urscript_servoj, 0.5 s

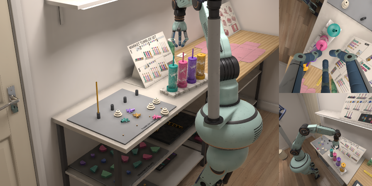R joints 37 30 78 2 73 -36, 433 -329 308, -8 4 -100, 100 -3 -8, 24, tips 0 -20 146, 17 10 146, -17 10 146. Torso joints 312. Base. Camera -680 1596 1057, 53 -72 -44, -80 -59 0
servoj([0.6494, 0.5197, 1.3583, 0.0351, 1.2811, -0.6306])
rq_move(212)
set_thumb([0.000, -0.020, 0.146])
set_index([0.017, 0.010, 0.146])
set_middle([-0.017, 0.010, 0.146])
set_torso([0.312])
set_base([0.000, 0.000, 0.0000])

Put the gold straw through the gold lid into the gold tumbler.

servoj([0.3611, 0.4668, 1.4247, 0.0163, 1.3246, -0.6307])
set_index([0.018, 0.010, 0.146])
set_base([0.000, 0.000, -0.0001])
